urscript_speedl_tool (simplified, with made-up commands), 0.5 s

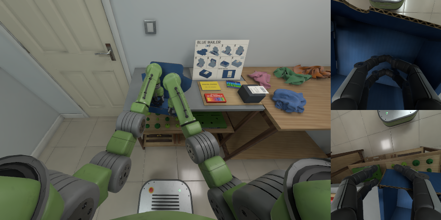R 84 571 420, 21 98 -1, -96 21 18, 35, tips 18 -25 146, 18 26 147, -18 35 147, -18 -26 147. L -52 588 524, 5 100 -1, -100 5 -2, 0, tips 18 5 144, 18 -4 145, -18 -5 145, -18 4 144. Base. Camera 1463, 0 79 62, 100 0 0

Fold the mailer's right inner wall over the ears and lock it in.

right: speedl(in_tool([0.000, 0.000, 0.000, 0.00, 0.00, 0.00]), a=5)
right: rq_move(228)
right: set_thumb([0.000, 0.011, -0.004])
right: set_index([0.000, -0.018, -0.005])
right: set_middle([0.000, -0.018, -0.004])
right: set_ring([0.000, 0.016, -0.006])
left: speedl(in_tool([0.000, 0.000, 0.000, 0.00, 0.00, 0.00]), a=5)
left: rq_move(255)
left: set_thumb([0.000, 0.000, 0.000])
left: set_index([0.000, 0.000, 0.000])
left: set_middle([0.000, 0.000, 0.000])
left: set_ring([0.000, 0.000, 0.000])
set_base([0.000, 0.000, 0.000])
